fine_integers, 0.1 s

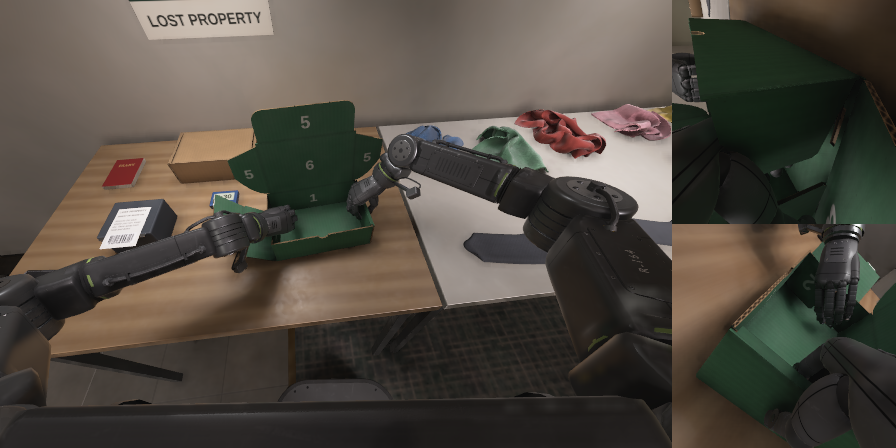R 541 -77 35, 1 -5 -100, -16 99 -5, 4, tips 13 30 103, 18 46 106, 4 48 104, -10 49 102, -23 50 91. L 524 145 28, 69 24 -68, -23 97 12, 43, tips 12 -7 103, 18 -62 105, 3 -63 105, -11 -63 102, -24 -65 92. Base. Head -1 53. Camera 128 0 553, 60 -1 -80, -2 -100 0
54117,-7672,3513,-2442,31230,-752,397,1337,3044,10276,1771,4628,10571,373,4773,10437,-1017,4864,10214,-2305,5033,9096,52375,14538,2811,-2080,23267,2520,4339,1250,-651,10252,1803,-6236,10493,300,-6265,10508,-1068,-6260,10205,-2369,-6453,9207,0,0,0,-153,9301

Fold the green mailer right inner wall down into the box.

54136,-7703,3462,-2418,31222,-775,0,1709,5722,8919,1571,2528,9470,398,3986,10068,-980,4454,10056,-2311,5037,9093,52459,14559,3117,-2007,23471,2402,3785,1249,-1351,10452,1782,-6248,10468,268,-6284,10562,-1070,-6270,10235,-2361,-6495,9211,-1,19,1,-162,9302
